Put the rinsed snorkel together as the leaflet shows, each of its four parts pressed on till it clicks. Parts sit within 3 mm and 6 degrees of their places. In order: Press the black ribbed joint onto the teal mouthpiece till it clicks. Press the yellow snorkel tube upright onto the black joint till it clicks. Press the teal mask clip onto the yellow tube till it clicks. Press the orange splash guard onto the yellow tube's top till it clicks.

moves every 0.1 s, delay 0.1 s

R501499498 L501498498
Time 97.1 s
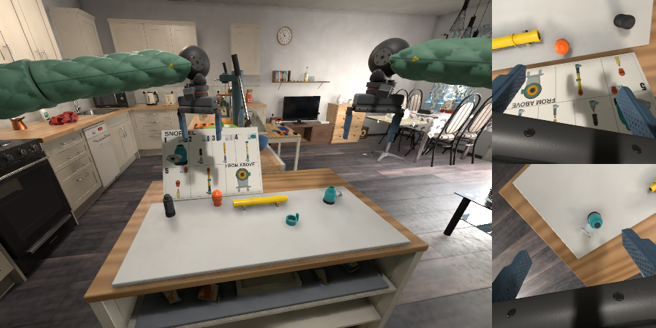C524 R593543388500600500403500524110e662507283 L464546399500600500403500524110e357511334

R501502500498502501500 L496502498498497501500
R501508503495505502500 L490508497494492501500
R502516506491507503500 L483515495490487501500
R502522508488509504500 L479519494487484501500
R503524509486511505500 L476521494486482501500
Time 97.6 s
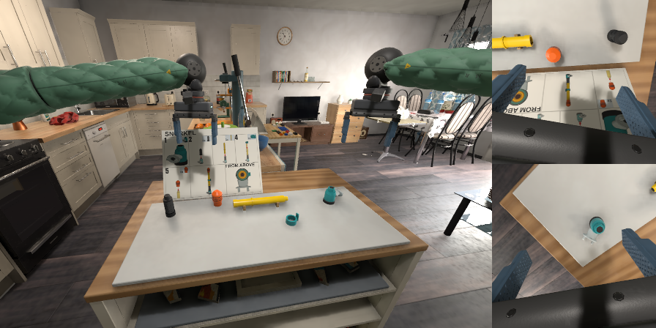C524 R594550391495599487406500534110e660510288 L457552397500599486400501507110e354515334

R502524510486512506460e488517526 L476522493485481500460e492514499
R503524509486512507460e488518525 L477521493485481499460e490514497
R502524509486512508460e488520525 L478519493486481498463
R502524510487512508477e489525525 L479520493486481497500
R502524510488512508500e491527523 L479520494486481496500
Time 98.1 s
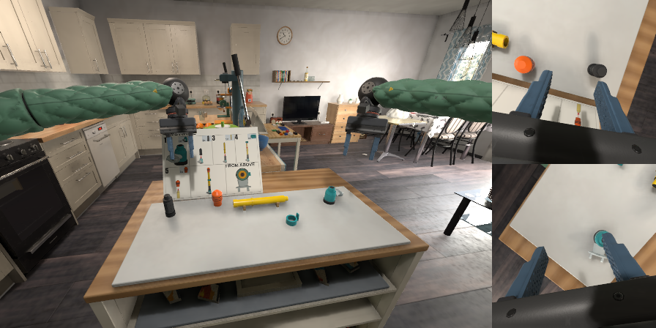C524 R594564397477591465416500555062e656519298 L445564394512591461404500471052e345524329

R502524511488512509500e491529523 L479520495486481495500
R501523511488512510500e490529523 L480520495487482493500
R501524512488512511500e490531521 L480520495488481492500
R502523512489512511500 L480520496488481492500
R502522512490512511500 L480519497488481491500
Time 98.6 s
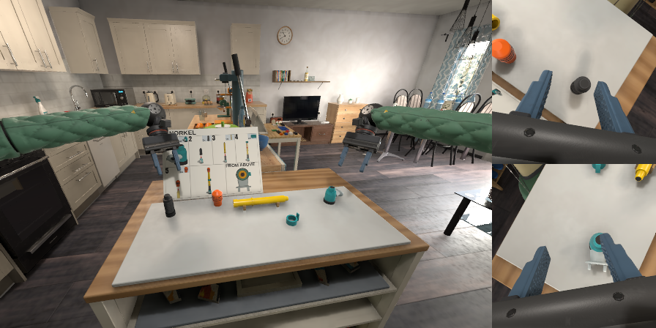C524 R595577404452574454431500572062e655533305 L433576392539577449421500439052e334537319

R501523512490512512500 L480519497489481490500
R501523512491511512500 L480518498491481489500
R501520512492511512500 L481518498492482489500
R501516510494509510500 L484515498493485491500
R502513507496507507500e491520512 L488511499495488493500
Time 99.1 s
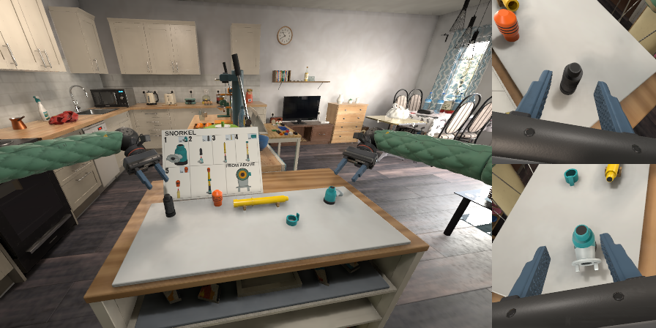C524 R596589411429554455447500585062e654549309 L423587392569557456446500416052e323551305

R501506504497504504500e490511510 L493506499497493495500
R501501500499502502500
hold
hold
L501498499
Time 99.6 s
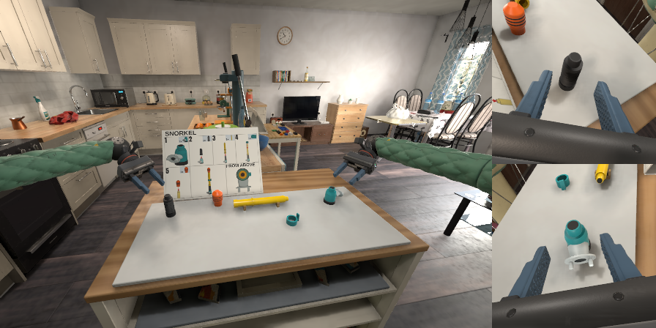C524 R596591412425550457451500587062e654551310 L421589392574553458451500413052e321553302

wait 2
R501497498 L502497498
R501497497 L502496497
hold
L500498499500499500500
hold
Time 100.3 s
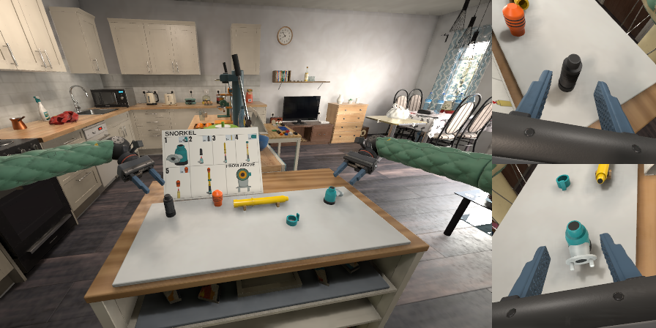C524 R596591412425550457451500587062e655551309 L421589392574553459451500413052e321553301

R499500498 L502500498
R492508495 L509507495
R485517490 L515516491
R481523488 L520521489
R480524487 L521522488e506497511
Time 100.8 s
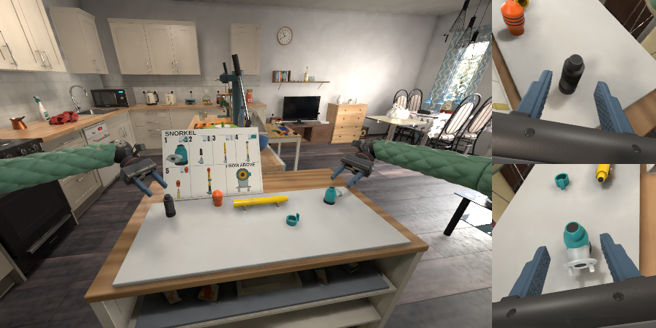C524 R591596409425550457451500587062e656554308 L425594390574553459452500412052e321554302

R483521489e496510505 L518519489
R487516491 L514514492
R488513491 L512513492
R490512492 L510511493
R495505495 L506505495
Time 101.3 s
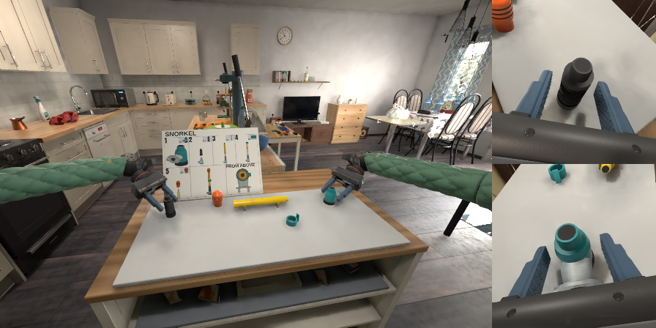C524 R582608405425550457451500587062e658558307 L434604385574553459452500413052e322554304

R499500498
hold
R500499499500500500460 L501498499500500500460
R500499499500500500460 L501498499500500500460
R501498499500500500460 L501499499500500500460
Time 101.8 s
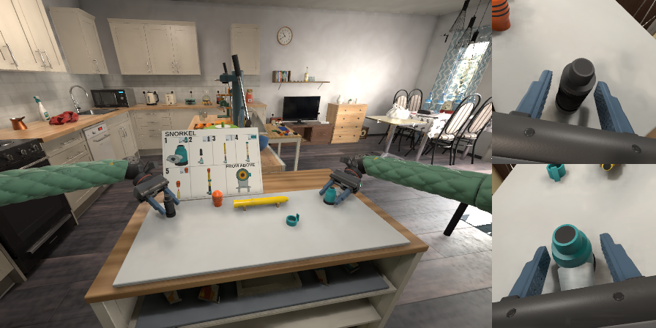C524 R581609404425550457451500587049e657558307 L435605385574553459452500412043e322554304

R501498499500500500461 L500498499500500500467
hold
hold
L501499498
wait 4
R496493501500505500500 L504483499
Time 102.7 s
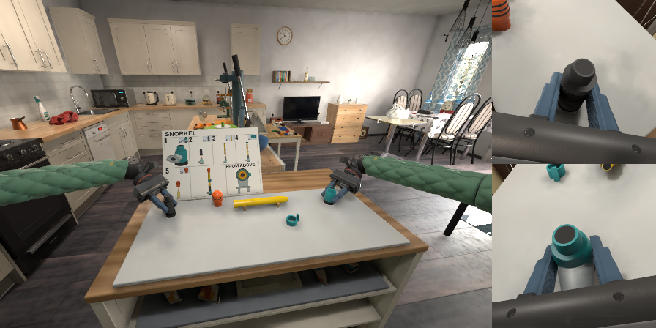C524 R581609404425550457451500587039e657558307 L434605385574553459452500412029e322554304

R492488504500511500500 L511468501
R488489506501515501500 L528464504501499500500
R486495508501517501500e504499496 L545471508500498500500
R486499510500519500500 L557477512500497500500e527480541
R486500511500519500500 L561483513500496500500e531478543
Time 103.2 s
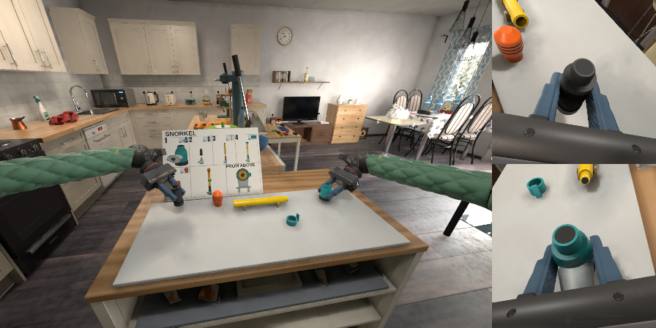C524 R575605408417550476472500596039e662555302 L449591388575553460453500412029e329547314

R486498510500519500500 L561485512500496500500e533481543
R485498509500519500500 L561484512e535482542
R485498508501518500500 L561484512501497499500e539481542
R487501508501518500500 L563484512501496500500
R491504507501514501500 L562484512500495500500
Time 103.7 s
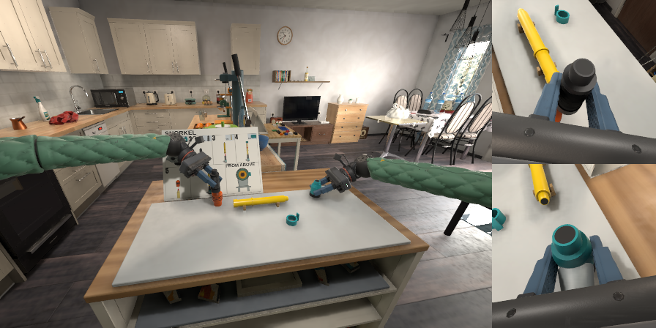C524 R567605414414550506507500600039e666552296 L482583395577553465458500409029e347536334

R494507504500510501500 L562486512500495499500e545486538
R497506502500505500500 L563488513500495499500e548485537
L563488513501495500500e549487535
L563490513501494500500e551489533
L563492514501492500500e553490531
